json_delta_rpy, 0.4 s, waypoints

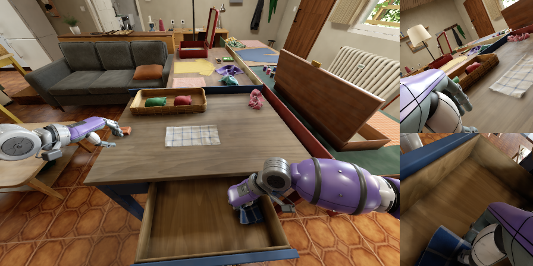R 329 -174 714, 0 -22 -98, 0 98 -22, 0, tips 15 40 124, 21 53 125, 5 51 125, -13 47 122. L 535 271 907, 25 -27 -93, -85 39 -34, 26, tips 15 -26 124, 21 -67 126, 4 -68 125, -13 -68 122. Base. Head -5 45. Camera 182 -7 1266, 70 -6 -71, -9 -100 0

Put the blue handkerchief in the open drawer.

{"right": {"position": {"x": 0.3, "y": 18.4, "z": -15.0}, "rotation": {"roll": -4.2, "pitch": 0.1, "yaw": 0.0}, "thumb": {"thumb_x": 2.8, "thumb_y": 22.2, "thumb_z": -9.4}, "index": {"index_x": -1.1, "index_y": -13.1, "index_z": -5.8}, "middle": {"middle_x": -0.3, "middle_y": -5.3, "middle_z": -2.6}, "ring": {"ring_x": 0.0, "ring_y": 0.8, "ring_z": -0.1}}, "left": {"position": {"x": -0.1, "y": 0.0, "z": 0.0}, "thumb": {"thumb_x": 0.7, "thumb_y": 0.7, "thumb_z": 0.0}, "middle": {"middle_x": -0.1, "middle_y": -0.6, "middle_z": 0.3}, "ring": {"ring_x": 0.0, "ring_y": 0.4, "ring_z": 0.4}}, "base": {"forward": -0.1, "left": 0.0, "turn_left": 0.0}, "head": {"pan": 0.0, "tilt": 0.2}}
